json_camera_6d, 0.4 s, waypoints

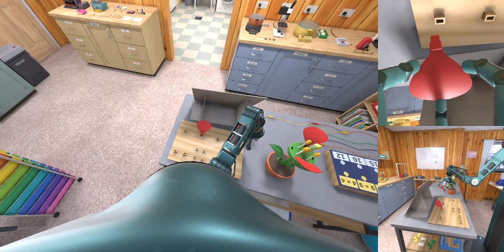R 312 22 772, 4 6 100, -68 -73 8, 70, tips 0 -43 152, 37 22 152, -38 22 152. Base. Camera 819, 0 -53 -85
{"arm": {"position": [0.312, 0.022, 0.772], "rotation": [-0.729, 0.684, -0.011, -0.683, -0.726, 0.076], "gripper": 0.070, "thumb": [0.000, -0.043, 0.152], "index": [0.037, 0.022, 0.152], "middle": [-0.038, 0.022, 0.152]}, "base": [0.000, 0.000, 0.000]}

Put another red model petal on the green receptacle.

{"arm": {"position": [0.370, 0.005, 0.642], "rotation": [-0.369, 0.917, -0.149, -0.910, -0.389, -0.140], "gripper": 0.055, "thumb": [0.000, -0.030, 0.149], "index": [0.022, 0.012, 0.148], "middle": [-0.021, 0.012, 0.148]}, "base": [0.000, 0.000, 0.000]}
